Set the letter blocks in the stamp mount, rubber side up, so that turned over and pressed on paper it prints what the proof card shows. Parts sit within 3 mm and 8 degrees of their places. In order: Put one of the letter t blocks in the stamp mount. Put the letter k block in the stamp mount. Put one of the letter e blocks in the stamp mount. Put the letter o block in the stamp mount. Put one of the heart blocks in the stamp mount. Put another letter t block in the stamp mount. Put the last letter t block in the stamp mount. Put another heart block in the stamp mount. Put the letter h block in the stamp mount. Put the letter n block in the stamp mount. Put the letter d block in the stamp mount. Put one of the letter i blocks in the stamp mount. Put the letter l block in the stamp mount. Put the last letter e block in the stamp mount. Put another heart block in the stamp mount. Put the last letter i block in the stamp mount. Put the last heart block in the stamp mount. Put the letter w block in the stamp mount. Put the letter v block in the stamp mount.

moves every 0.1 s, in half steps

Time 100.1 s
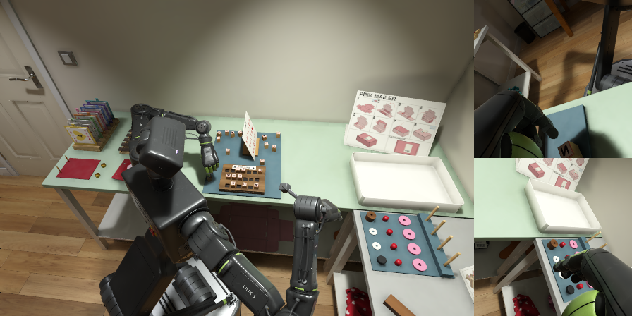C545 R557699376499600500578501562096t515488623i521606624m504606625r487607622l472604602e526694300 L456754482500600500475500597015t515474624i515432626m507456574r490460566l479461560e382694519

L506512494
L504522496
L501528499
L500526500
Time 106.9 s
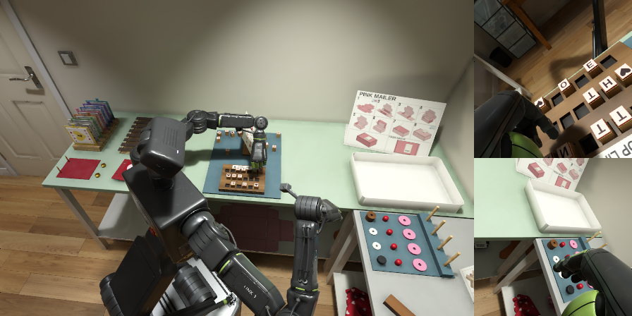C545 R558699376499600500578501562096t515488623i521606624m504606625r487607622l472604602e526694300 L513751488500600501509499600015t515474624i516432626m507457573r490459564l479461559e446696509

L420440520499480499500r500501501e405468552
L399452527499472499500r500501501
L390468536499468501500
L390480544499466501500
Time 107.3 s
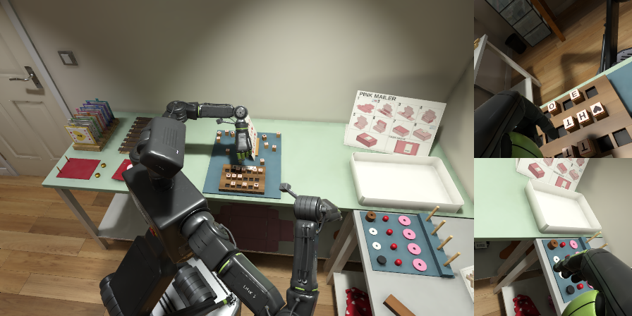C545 R557699376499600500578501562096t515488623i521606624m504606625r487607622l472604602e526694300 L493741494500600501490499600015t515474624i516432626m506456574r490460566l479461560e420691520

L398492554497464500500e369494515
L406500565499462499500
L415506576500460500500
L426512587499458501500
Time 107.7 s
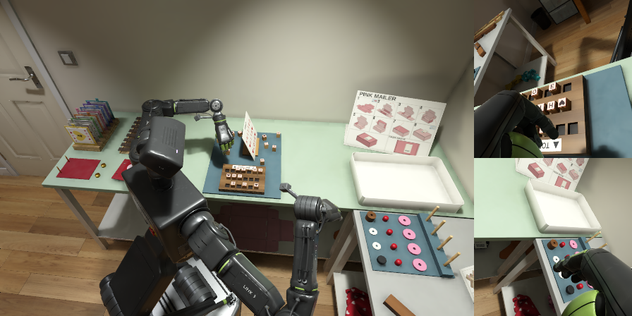C545 R558699376499600500579501562096t515488623i521606624m504606625r487607622l472604602e527695300 L472741508501600501462499592015t515474624i516432626m506456574r490460566l479461560e393691521

L442512594499460501500
L455512604500460500500
L470512611500460500500e483498497
L485512613500462500500e509498503
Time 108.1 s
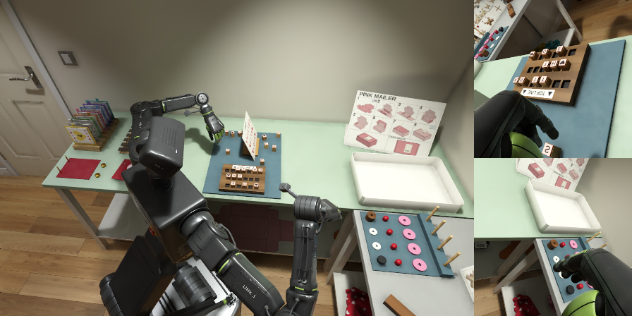C545 R557699376499600500578501562096t515488623i521606624m504606625r487607622l472604602e527695300 L462744531500600500435501576015t515474624i516432626m506456574r490460566l479461560e383692519

L496512610501466501500e527502507
L506516606501470501500e543504508
L513520593500474500500
L515522579501478499500
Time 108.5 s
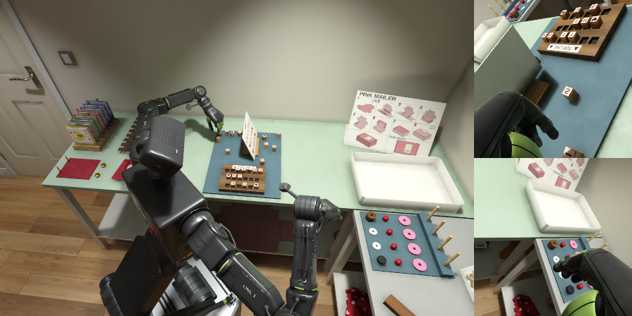C545 R557699376499600500578501562096t515488623i521606624m504606625r487607622l472604602e526695300 L462748554500600499419501559015t515474624i516432626m506456574r490460566l479461560e392693521

L514524558503484500500
L512524537501490501500
L507518521
L504508507
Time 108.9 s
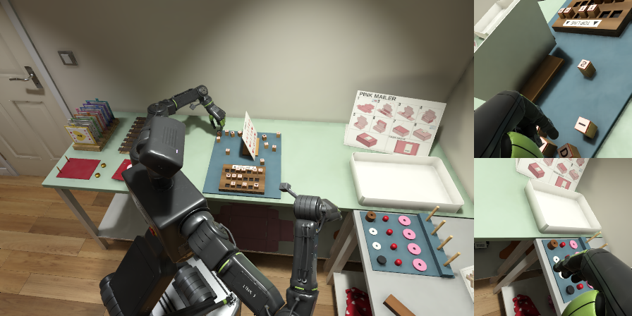C545 R558699376499600500578501562096t515488623i521606624m504606625r487607622l472604602e526695300 L465753563500600499414500551015t515474624i516432626m506456574r490460566l479461560e401696522

L500500500
hold
L499498499501498499500
hold
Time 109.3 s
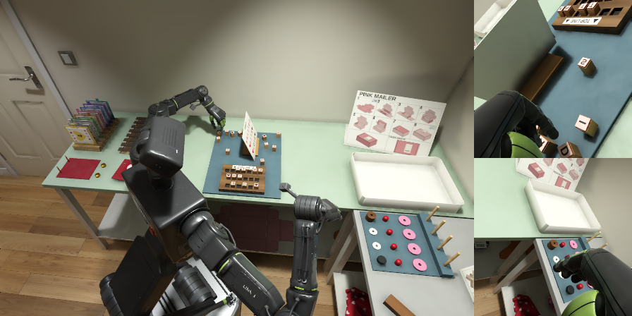C545 R557699376499600500578501562096t515488623i521606624m504606625r487607622l472604602e526695300 L465753564500600500414500551015t515474624i516432626m506456574r490460566l479461560e401696522

L499498499500500500500
L501500499t500502500i500498500
L507506501500498500500
L508516500
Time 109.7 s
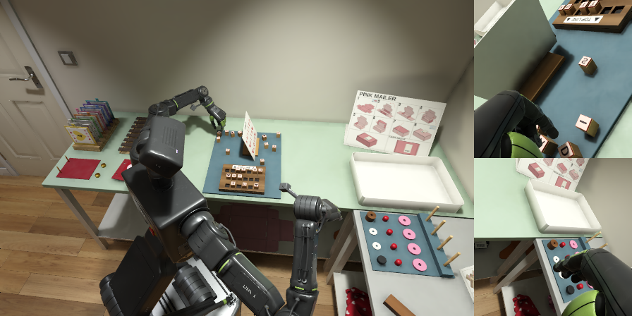C545 R557699376499600500578501562096t515488623i521606624m504606625r487607622l472604602e526695300 L465754564500600500414500551016t515475624i516432626m506456574r490460566l479461560e402696522

L506524500i499499500
L500526500
L499524499
L499516499
